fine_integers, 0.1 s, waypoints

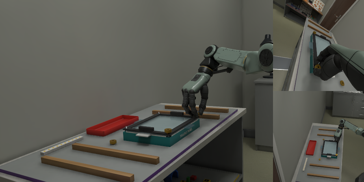R 495 -400 79, 0 -1 -100, 74 67 0, 14, tips 21 39 148, 31 70 149, 7 75 149, -14 51 67. Base. Camera 453 879 370, 22 -96 -15, -97 -22 -6
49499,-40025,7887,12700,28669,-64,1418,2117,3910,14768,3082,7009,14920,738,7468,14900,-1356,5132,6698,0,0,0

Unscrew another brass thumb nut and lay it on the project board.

49793,-40337,7932,5138,30964,-6,97,1624,5310,14368,2973,6542,14716,838,6767,14700,-1354,5136,6690,-1,0,-1
